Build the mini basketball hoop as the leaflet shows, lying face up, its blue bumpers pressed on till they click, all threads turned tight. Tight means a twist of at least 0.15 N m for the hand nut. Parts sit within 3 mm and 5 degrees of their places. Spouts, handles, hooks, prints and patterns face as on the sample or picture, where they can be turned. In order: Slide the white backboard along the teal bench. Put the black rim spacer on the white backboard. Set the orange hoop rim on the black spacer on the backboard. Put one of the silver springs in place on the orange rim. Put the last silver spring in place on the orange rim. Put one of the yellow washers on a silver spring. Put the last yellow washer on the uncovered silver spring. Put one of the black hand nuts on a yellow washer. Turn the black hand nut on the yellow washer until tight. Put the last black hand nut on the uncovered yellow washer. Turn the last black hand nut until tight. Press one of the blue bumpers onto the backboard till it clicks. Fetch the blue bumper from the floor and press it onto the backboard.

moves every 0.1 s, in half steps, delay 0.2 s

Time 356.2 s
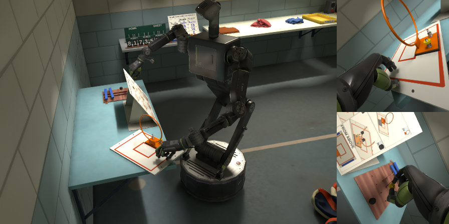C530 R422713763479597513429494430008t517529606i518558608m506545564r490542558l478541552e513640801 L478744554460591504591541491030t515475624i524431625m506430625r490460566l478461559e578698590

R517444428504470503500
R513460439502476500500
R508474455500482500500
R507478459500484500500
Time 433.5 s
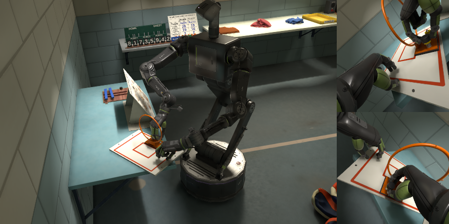C530 R472735591499600491423493436019t515531624i524565626m506565626r490540566l479539559e456669680 L478744554460591504591540491029t515475624i524431625m506430625r490460566l478461559e579698590

R500498500498614489500m499493497r500500497l501501497
R498496498499606492500t501513496i499493498m500494498l501500499
R498496500501570494500t501505499i500498500m501499500r500500501l500500501
R500496500500530498500t501499500i501502500m501502500
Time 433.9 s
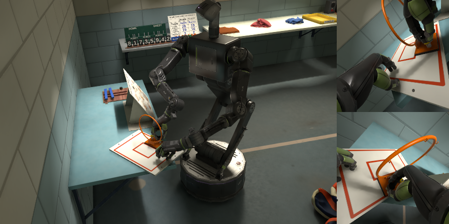C530 R472735591499600491403501522016t514531624i524562625m506562625r490540562l479540556e477675662 L478744554460591504591541491029t515475624i524431625m506430625r490460566l478461559e579698590

Rt501497500i500504500m500504500 Lt498513501
R500498502t501495500i500506500m500505500l500500501
Rt501495500i499506500m500505500r500500501l500500501
Rt501497500i500504500r500500502l500500502
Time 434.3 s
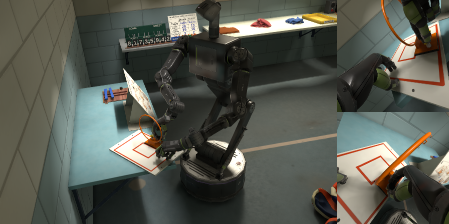C530 R473735591499600491406502535022t514528624i524564625m507565625r490540564l479539557e481675660 L478744554460591504591541491029t515475624i524431625m506430625r490460566l478461559e579698590

R500500502500494500500t500499500i500501500m500501500
R500500502500464502500e466496522
R501500504501430506500
R499498506501414508500
